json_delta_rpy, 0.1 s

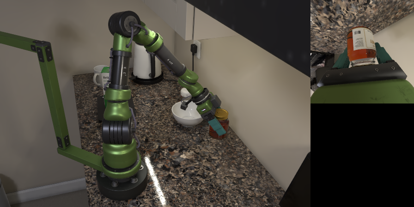R 323 -230 108, 13 -61 -78, 98 21 0, 72. Camera -599 -469 763, 74 42 -52, 49 -87 -1

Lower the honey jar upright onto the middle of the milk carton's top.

{"arm": {"position": {"x": 1.6, "y": 17.5, "z": 12.8}, "rotation": {"roll": 0.0, "pitch": 0.0, "yaw": 1.3}, "grip": 0.52}}
